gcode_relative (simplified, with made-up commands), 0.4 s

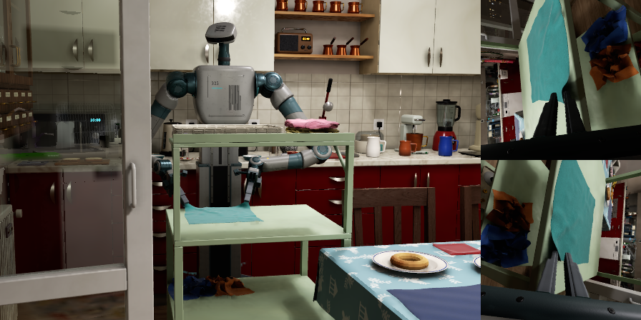R 452 -240 827, 78 33 -53, 56 0 83, 14. L 451 36 826, 78 -34 -53, -56 0 -83, 14. Base. Camera 2793 -467 1301, -97 20 -12, 20 98 1

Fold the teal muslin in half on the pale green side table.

T1 G91 G1 X-29.0 Y-8.7 Z2.8 A0.6 B-0.3 C0.7 S13.8
T2 G91 G1 X-28.2 Y7.7 Z2.5 A-0.2 B-0.9 C0.0 S13.7
